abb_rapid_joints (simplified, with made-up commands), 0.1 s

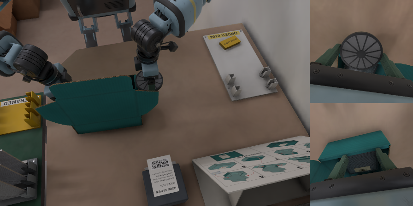R joints 114 43 -83 102 93 -79 -28, 526 -154 95, 2 27 -96, -100 7 0, 70. L joints 138 26 -109 92 105 -79 -33, 542 124 129, 0 1 -100, 100 -7 0, 100. Torso joints 358. Base. Camera 1015 36 799, -48 11 -87, 23 97 0
T_ROB_R: MoveAbsJ [113.8,42.8,-83.5,101.6,92.7,-79.0,-28.0], v10, fine, tool0;
T_ROB_R: g_MoveTo 70.0;
T_ROB_L: MoveAbsJ [137.6,26.3,-109.3,91.6,105.3,-78.9,-32.5], v10, fine, tool0;
T_ROB_L: g_MoveTo 99.5;
Set_torso [358.1];
Set_base [0.0,0.0,0.0];

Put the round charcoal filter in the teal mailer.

T_ROB_R: MoveAbsJ [113.3,42.9,-83.9,101.8,91.7,-78.3,-28.0], v50, fine, tool0;
T_ROB_R: g_MoveTo 70.1;
T_ROB_L: MoveAbsJ [136.6,18.3,-108.3,86.2,106.4,-78.7,-29.9], v400, fine, tool0;
T_ROB_L: g_MoveTo 98.2;
Set_base [-0.1,0.0,0.0];
